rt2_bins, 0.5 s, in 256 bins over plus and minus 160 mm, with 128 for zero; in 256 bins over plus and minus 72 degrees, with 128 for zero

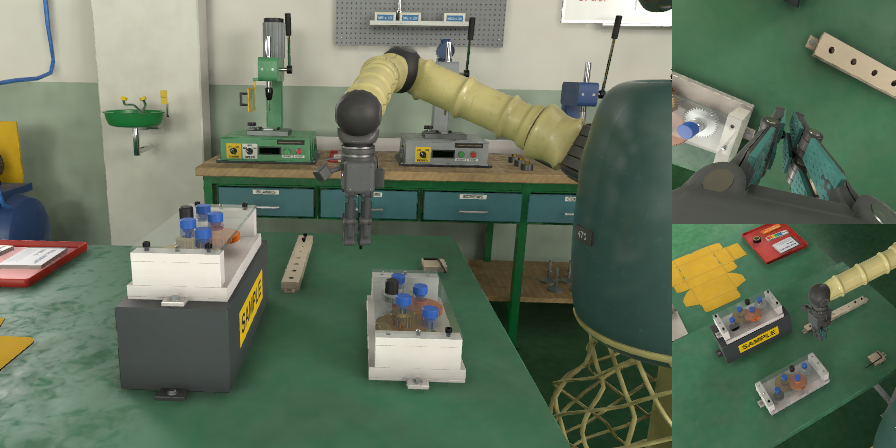R 625 -60 970, -1 0 -100, 0 -100 0, 9. Base. Camera 761 1029 1271, -9 -97 -25, -100 8 2

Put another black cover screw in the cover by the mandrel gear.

0 111 183 131 128 128 199 254 128 128 128
